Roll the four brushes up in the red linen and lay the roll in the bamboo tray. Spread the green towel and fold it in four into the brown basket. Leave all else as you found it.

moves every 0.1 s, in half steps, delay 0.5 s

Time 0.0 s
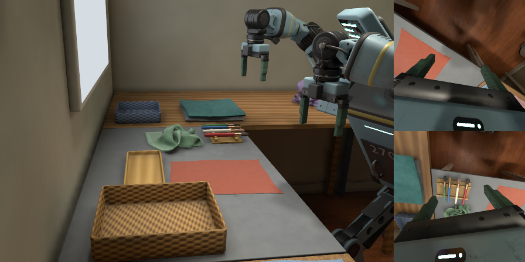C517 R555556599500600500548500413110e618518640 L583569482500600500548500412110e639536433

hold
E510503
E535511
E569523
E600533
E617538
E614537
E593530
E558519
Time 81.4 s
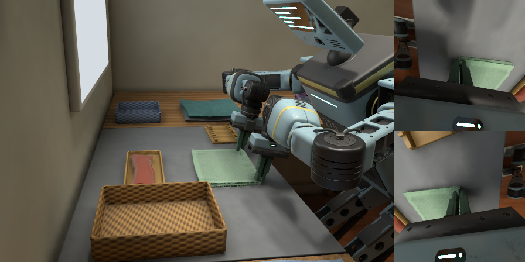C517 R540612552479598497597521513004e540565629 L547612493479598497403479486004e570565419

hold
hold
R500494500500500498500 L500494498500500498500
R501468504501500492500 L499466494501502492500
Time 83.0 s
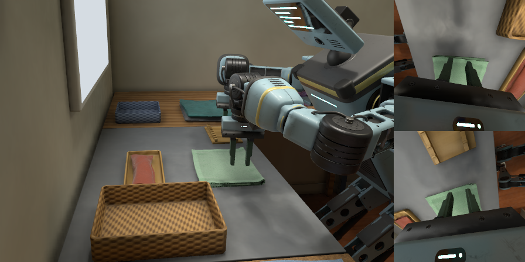C517 R531595559498600500600502499029e541557633 L529595482499600500400499501030e570556418

R508506473500528500500 L484508528498530500500
R518512448500556500500e482494459 L471512550500556500500
R523516437500568500500 L465516562500568500500
R525516435500570500500 L464516566500570500500
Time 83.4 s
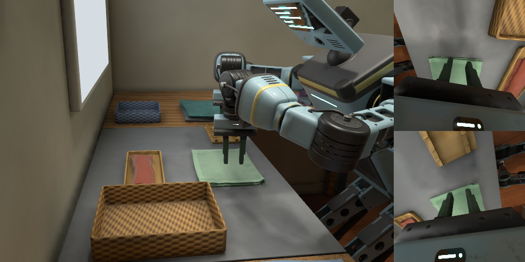C517 R529593560500600500600500496029e541556633 L526593481501600500400501504030e569556419

R525516437500570500500 L464516566500570500500e465500562
R523514437498572500500 L463516563502570500500e469498560
R523514437498572500500 L463514563502570500500e473500563
R523514437500570500500 L464514566500570502500e474502569
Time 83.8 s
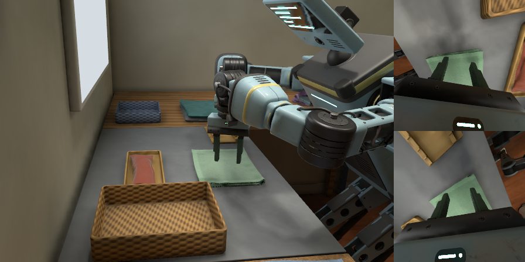C517 R531595552500600500595500469049e539556629 L522595488500600500405500532050e565556424

R525520437500570500500 L464520566500572502500e478502568
R525524439498568500500 L467526562500568500500
R519534454498550500500 L475534545500550500500
R510544473500532500500 L486542528502532500500
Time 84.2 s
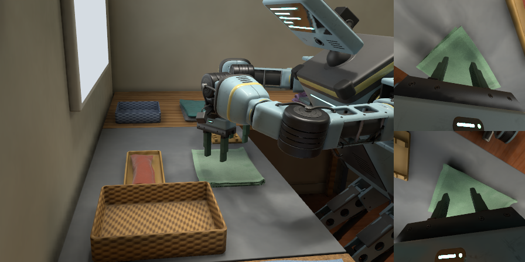C517 R537598538500600500566500425049e535557616 L514599502501600500434501575050e558557438

R504550488e501522492 L492548511
R501548496500504500500e502522502 L498546502500504502500
R500530500e501516504 L500530500
Re500504502
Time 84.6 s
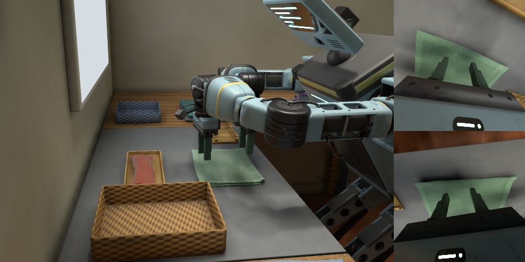C517 R542603525500600500522500403049e533558602 L507603516500600499478501598050e553557453

hold
L500506500
hold
hold
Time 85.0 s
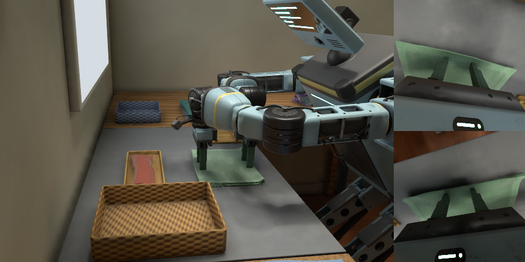C517 R542613523500600500512500401049e533563599 L505613518500600499488501599050e552562457

R500506500
hold
R500504502500500500490 L500506500500500498490
R500504502500500500490 L500506500500500498490
R500506500500500500490 L500506500500500500490
R500506500500498498490
R500504500500498498490
R500504502500500500490 L500508500500500500490
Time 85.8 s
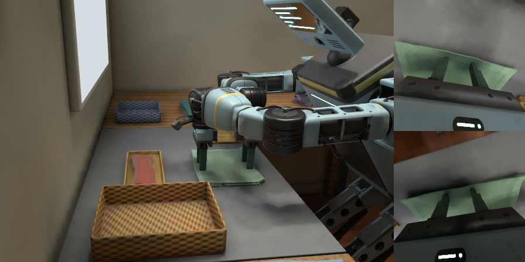C517 R542613523500600500512500401049e533563599 L505613518499600499488501599050e552562457

R500506502500500500490 L500506498500498500490
R500506502500500500490 L500506498500498498490
R500506500500500500490 L500506498498500498490
R500506500502498498493
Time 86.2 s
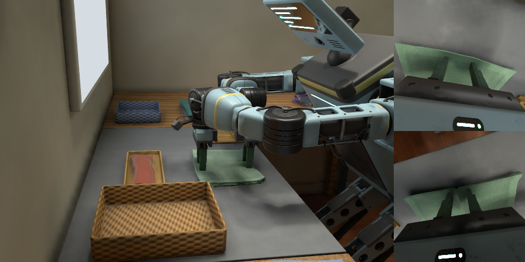C517 R542613523500600500513500401030e533563599 L505613518499600500488500599048e552562457

R500506502502498498494 L500508498500500500490
R500506502500500500495 L500506500500500500490
R500506502500500500495 L500506500500498500490
L500508500500498500490
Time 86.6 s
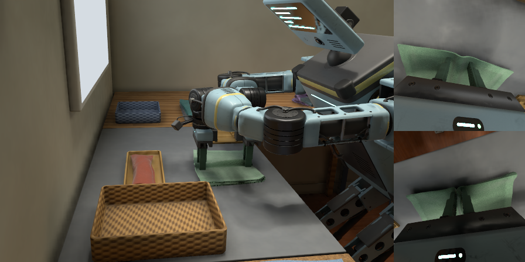C517 R542613523500600499512499401013e533563599 L505613518499600500488500599041e552563457

L500506498500500500490
R500506502 L500506498498500498493
L498508498498500498494
L498508498500500500495
